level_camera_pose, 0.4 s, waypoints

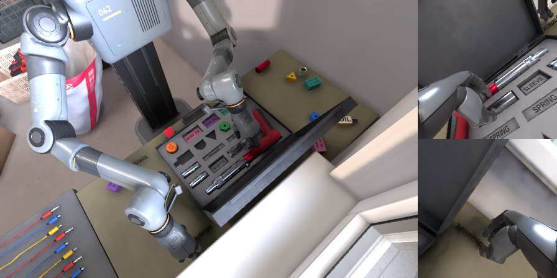R -111 724 26, 0 100 0, 66 0 -76, 19, tips 17 29 124, 25 66 124, 6 64 125, -13 42 58. L 71 704 348, 0 100 1, -62 0 78, 33, tips 16 -22 124, 26 -70 125, 6 -72 125, -13 -42 59. Base. Camera 758, -6 89 45, 100 7 0
R472681256500600500566500424019t500500500i500500500m500500500r500500500 L518676337500600501438500578033t500500500i500500500m500500500r500500500 B500500500

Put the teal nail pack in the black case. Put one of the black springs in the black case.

R474674258500600500562500421029t500495500i500504500m500506500r500499509 L529669348500600500424500565067t500517499i502482500m500483499r500501507
